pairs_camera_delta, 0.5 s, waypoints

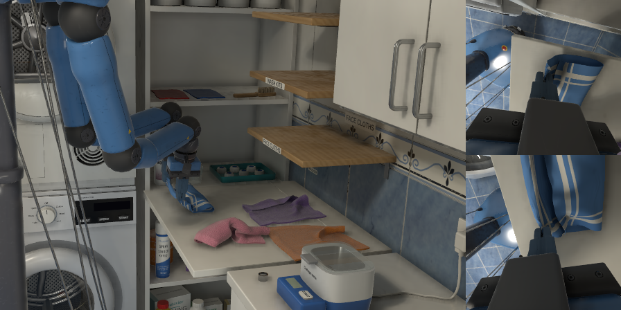R -162 125 1971, -13 92 38, 94 -1 34, 2. L -226 77 2154, -9 97 23, 94 0 35, 2. Base. Camera 677, 3 -97 -25

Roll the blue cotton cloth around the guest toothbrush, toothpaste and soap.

R: position x=+24 y=-13 z=+7 rotation rx=-0.3 ry=-0.9 rz=+3.4 grip=-2 | L: position x=+24 y=-12 z=+5 rotation rx=-2.3 ry=-1.4 rz=+5.2 grip=-2 | base forward=+1 left=+0 turn_left=+0.0
